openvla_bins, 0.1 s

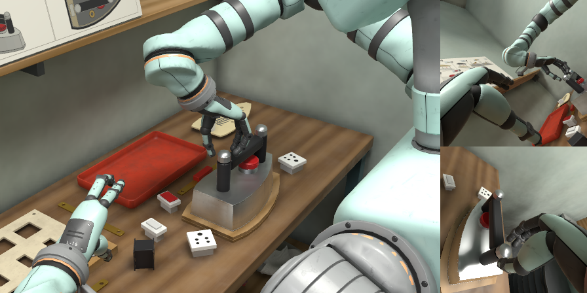R 6 5 1023, -3 87 49, 95 -13 29, 29, tips 12 18 104, 20 60 105, 5 60 106. L -148 100 808, 16 6 99, -12 99 -4, 81, tips 13 10 103, 18 -89 104, 3 -90 105. Base. Camera 650, 3 -87 -49

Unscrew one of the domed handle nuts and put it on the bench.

128 128 128 127 163 147 93 128 128 128 128 128 128 128 128 128 128 128 128 128 128 128 255 128 128 128 128 128 128 128 128 128 128 128 128
